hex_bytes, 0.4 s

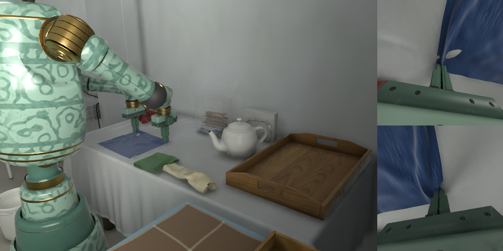R -127 481 1284, -1 100 1, 69 0 72, 2. L -287 481 1439, 1 100 0, -69 1 -72, 2. Base. Camera 495, -1 31 95, 100 5 0

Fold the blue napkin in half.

80776165B800800800FFF80388D65B814802807FFF800800800
